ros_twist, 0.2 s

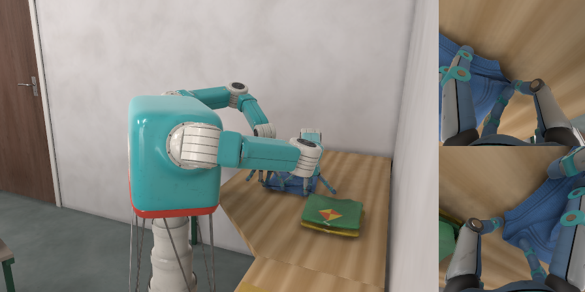R 529 34 19, 7 7 -100, 65 75 10, 39, tips 0 -26 124, 96 0 109, 0 26 123, -96 0 108. L 394 127 24, 8 7 -99, -76 -64 -11, 0, tips 0 7 121, 75 0 122, 0 -4 119, -81 0 120. Base. Camera -127 -1104 564, 25 93 -28, 97 -26 0

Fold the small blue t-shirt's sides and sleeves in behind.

right_twist: {linear: {x: 0.003, y: -0.004, z: -0.023}, angular: {x: 0.00, y: 0.00, z: 0.00}}
right_gripper: {position: 0.039}
right_thumb: {thumb_x: 0.000, thumb_y: 0.000, thumb_z: 0.000}
right_index: {index_x: 0.000, index_y: 0.000, index_z: 0.000}
right_middle: {middle_x: 0.000, middle_y: 0.000, middle_z: 0.000}
right_ring: {ring_x: 0.000, ring_y: 0.000, ring_z: 0.000}
left_twist: {linear: {x: 0.000, y: 0.000, z: 0.000}, angular: {x: 0.00, y: 0.00, z: 0.00}}
left_gripper: {position: 0.000}
left_thumb: {thumb_x: 0.000, thumb_y: 0.000, thumb_z: 0.000}
left_index: {index_x: 0.000, index_y: 0.000, index_z: 0.000}
left_middle: {middle_x: 0.000, middle_y: 0.000, middle_z: 0.000}
left_ring: {ring_x: 0.000, ring_y: 0.000, ring_z: 0.000}
cmd_vel: {linear: {x: 0.000, y: 0.000}, angular: {z: 0.00}}
